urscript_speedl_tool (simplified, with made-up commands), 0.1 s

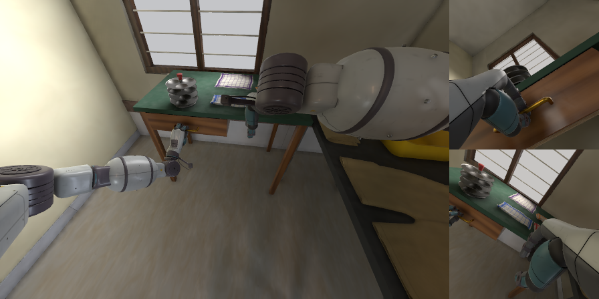R 90 320 415, -1 99 13, 11 -13 98, 33, tips 21 31 153, 30 84 155, 6 84 155. L -221 536 686, 14 20 97, -3 98 -20, 0, tips 21 -48 151, 28 -59 151, 5 -54 150. Base. Head 7 46. Camera 1238, 0 72 69, 100 0 0

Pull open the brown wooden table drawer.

right: speedl(in_tool([0.000, 0.000, 0.000, 0.00, 0.00, 0.00]), a=5)
right: rq_move(185)
right: set_thumb([0.000, 0.000, 0.000])
right: set_index([0.000, 0.000, 0.000])
right: set_middle([0.000, 0.000, 0.000])
left: speedl(in_tool([0.001, 0.024, -0.067, 0.05, -0.01, 0.00]), a=5)
left: rq_move(254)
left: set_thumb([0.000, 0.000, 0.000])
left: set_index([-0.002, 0.011, -0.003])
left: set_middle([0.000, 0.000, 0.000])
set_base([0.000, 0.000, 0.00])
set_head([0.00, 0.00])
